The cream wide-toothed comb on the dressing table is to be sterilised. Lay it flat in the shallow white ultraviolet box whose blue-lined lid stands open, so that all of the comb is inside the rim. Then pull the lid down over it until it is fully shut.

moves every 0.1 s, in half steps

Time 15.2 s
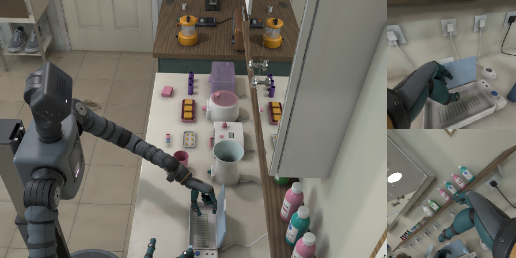C543 R492752407544498590587477457096t515488623i521606624m504606625r487607622l472604602e398795399 L521821490523579443405530505026t515481625i515426626m506456574r490460566l479461560e436798561

L506458506508508465500
L506458506508508465500
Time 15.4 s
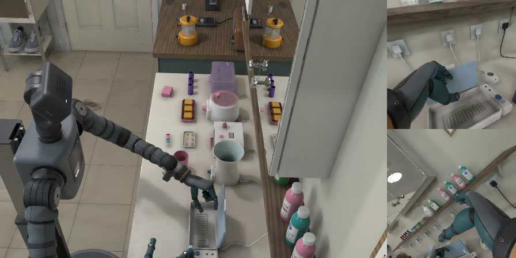C543 R492751407544498590587477457096t515488623i521606624m504606625r487607622l472604602e398795399 L522817490532578445410543509026t515481625i515426626m506456574r490460566l479461560e435798563

L506460506507508464500
L505460508506508466500
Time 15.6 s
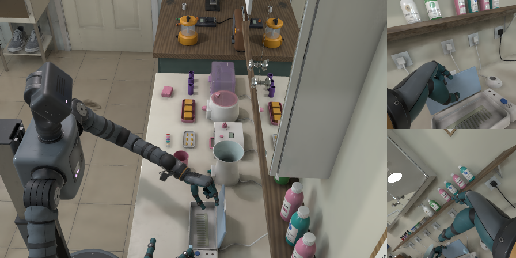C543 R492751407544498590587477457096t515488623i521606624m504606625r487607622l472604602e398795399 L523813490538575446415552512026t515481625i515426626m506456574r490460566l479461560e434798564

L505462508505508470500
L504472505505506477500
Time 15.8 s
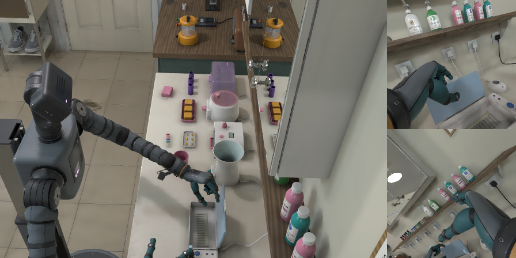C543 R492751407544498590587477457096t515488623i521606624m504606625r487607622l472604602e398795399 L524809491545571447422561516026t515481625i515426626m506456574r490460566l479461560e434798565

L502482504503504485500
L501490503501502491500
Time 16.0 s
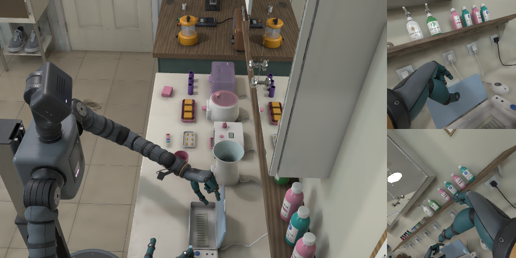C543 R492751407544498590587477457096t515488623i521606624m504606625r487607622l472604602e398795399 L525807491549569447427565518026t515481625i515426626m506456574r490460566l479461560e434798565

L500494504
L498498503501500498500
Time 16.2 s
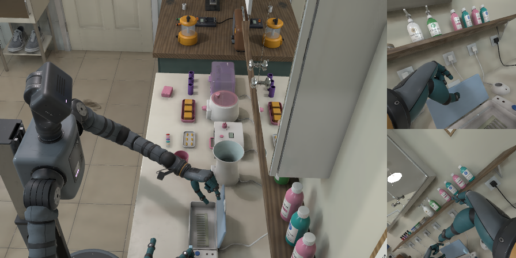C543 R492751407544498590587477457096t515488623i521606624m504606625r487607622l472604602e398795399 L525806492550569447428567519026t515481625i515426626m506456574r490460566l479461560e434798566

hold
hold
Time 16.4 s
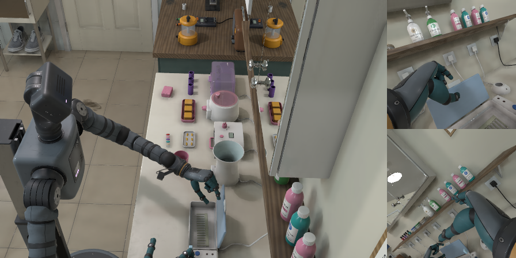C543 R492751407544498590587477457096t515488623i521606624m504606625r487607622l472604602e398795399 L525806492550569447428567519026t515481625i515426626m506456574r490460566l479461560e434798566

L514502500501498498500
L531506501
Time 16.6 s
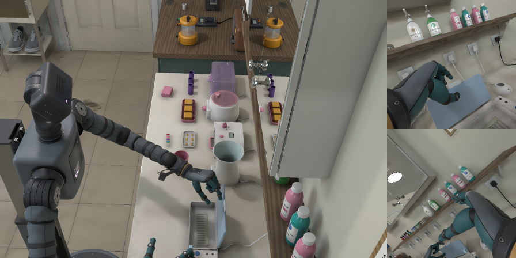C543 R492751407544498590587477457096t515488623i521606624m504606625r487607622l472604602e398795399 L528807492551569448428567519026t515481625i515426626m506456574r490460566l479461560e434798565

L545516500502496497500
L548526503505494496500
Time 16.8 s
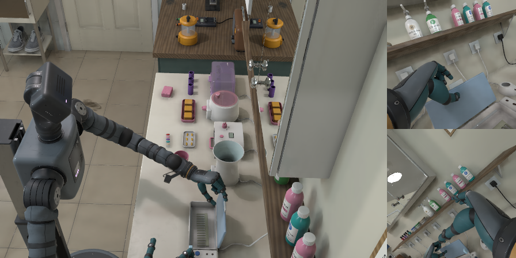C543 R492752407544498590587477457096t515488623i521606624m504606625r487607622l472604602e398795399 L533809492552569450429568518026t515481625i515426626m506456574r490460566l479461560e437797562

L521536501
L483538504
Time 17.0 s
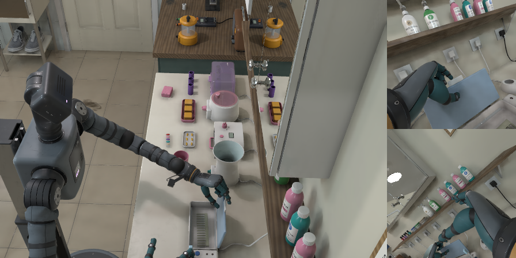C543 R492752407544498590587478457096t515488623i521606624m504606625r487607622l472604602e398795399 L535814492553569451429568519026t515481625i515426626m506456574r490460566l479461560e438797559

L449522505497502501500
L428504504494504501500
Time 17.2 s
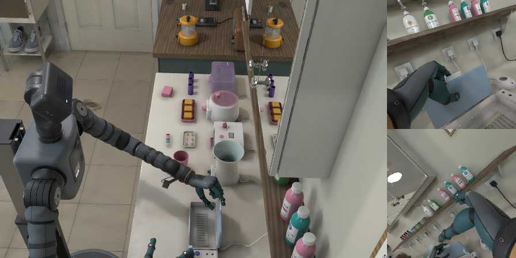C543 R492751407544498590587477457096t515488623i521606624m504606625r487607622l472604602e398795399 L528815492552569450429568518026t515481625i515425626m506456574r490460566l479461560e434800560

L421506504494504501500
L423516505493506503500
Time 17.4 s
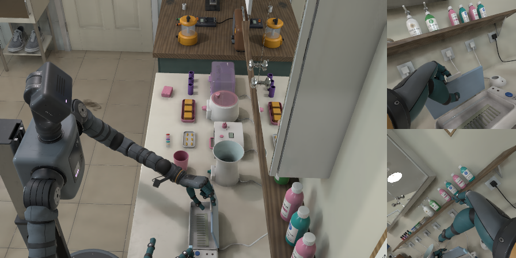C543 R492751407544498590587477457096t515488623i521606624m504606625r487607622l472604602e398795399 L519816492551568447429568518026t515481625i515425626m506456574r490460566l479461560e427803563

L428526504493506503500
L431536503494506501500
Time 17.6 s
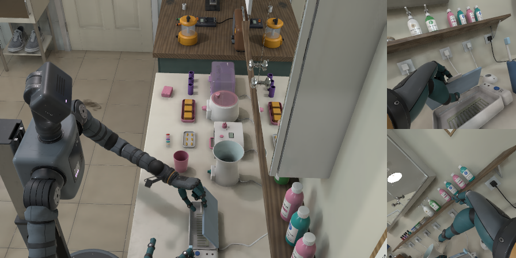C543 R492751407544498590587477457096t515488623i521606624m504606625r487607622l472604602e398795399 L513818492550567445428567518026t515481625i515425626m506456574r490460566l479461560e420805565

L438548503494506501500
L446556503493506503500
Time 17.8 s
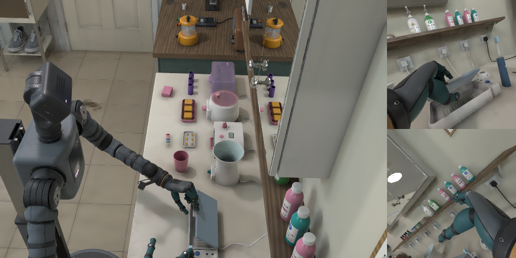C543 R492751407544498590587477457096t515488623i521606624m504606625r487607622l472604602e398795399 L505825492548566442429568518026t515481625i515425626m506456574r490460566l479461560e414807566

L457560503493506503500
L467562503494506501500
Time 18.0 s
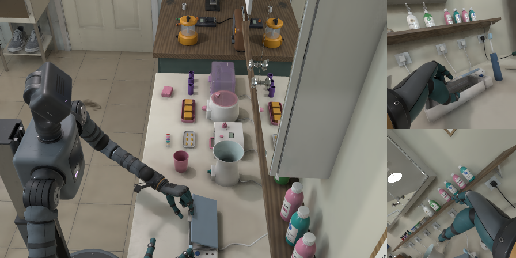C543 R492751407544498590587477457096t515488623i521606624m504606625r487607622l472604602e398795399 L501832493546565440428567518026t515481625i515425626m506456574r490460566l479461560e410808566

L477556502496506502500
L484544502496504502500
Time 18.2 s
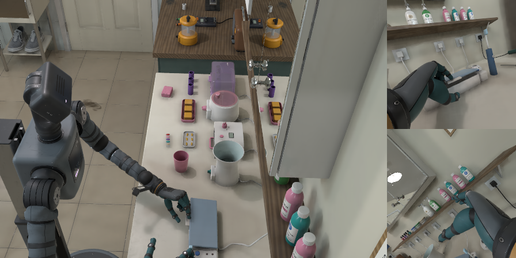C543 R492752407544498590587477457096t515488623i521606624m504606625r487607622l472604602e398794399 L499837492544565438428567519026t515481625i515425626m506456574r490460566l479461560e409809566

L493526503
L496516502
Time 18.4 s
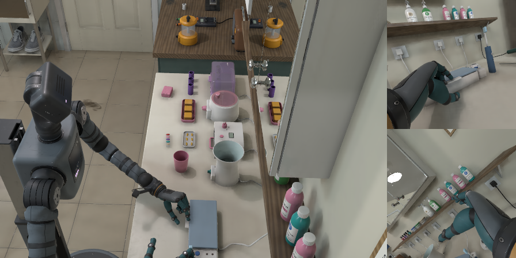C543 R492752407544498590587477457096t515488623i521606624m504606625r487607622l472604602e398794399 L498840493544564437428567518026t515481625i515425626m506456574r490460566l479461560e409809565

L497510501
L497508501
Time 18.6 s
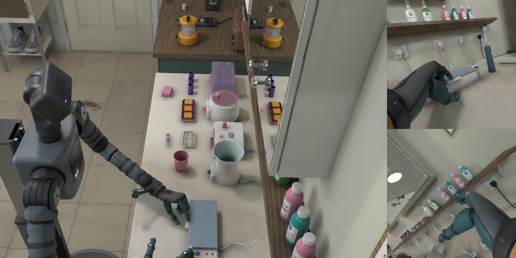C543 R492751407544498590587477457096t515488623i521606624m504606625r487607622l472604602e398794399 L498841492544564437429568518026t515481625i515424626m506456574r490460566l479461560e409809565

L499508502
hold
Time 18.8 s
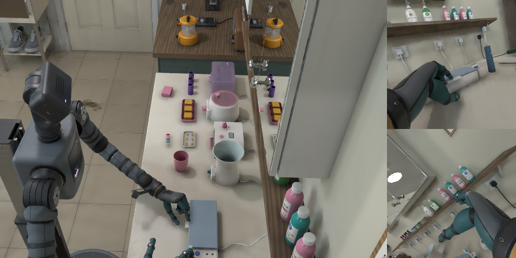C543 R492751407544498590587477457096t515488623i521606624m504606625r487607622l472604602e398794399 L498841492544563437429568518027t515481625i515423626m506456574r490460566l479461560e409809564

L499506502i500503499
Li500504499
L499504502t500503499i500501499
L499490502t500508500i499495500
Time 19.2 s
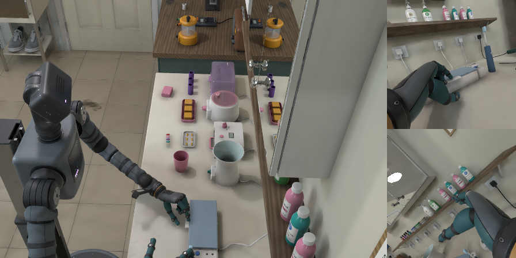C543 R492752407544498590587477457096t515488623i521606624m504606625r487607622l472604602e398794399 L498841492544564437429568518027t515482625i515423625m506456574r490460566l479461560e409809564

L496474502t500513500i499488500
L486448503498502499500t500517500i500482500
